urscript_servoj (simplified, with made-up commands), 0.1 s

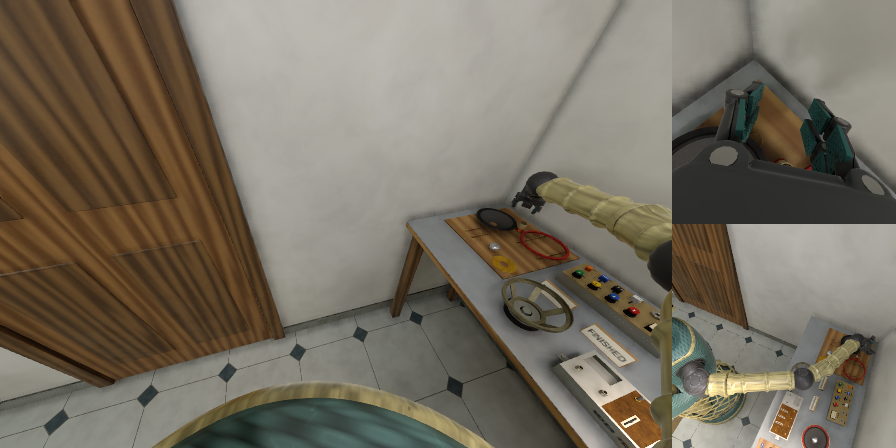R joints 94 38 63 45 75 43 53, 1106 -596 97, 59 -35 -73, -51 -86 0, 60. Torso joints 609. Base. Camera 133 19 667, 74 18 -65, 24 -97 0
servoj([1.6486, 0.6600, 1.0983, 0.7940, 1.3118, 0.7577, 0.9337])
rq_move(118)
set_torso([0.609])
set_base([0.000, 0.000, 0.0000])

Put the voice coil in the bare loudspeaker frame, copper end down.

servoj([1.6719, 0.6438, 1.0523, 0.8232, 1.2408, 0.8601, 1.1567])
rq_move(147)
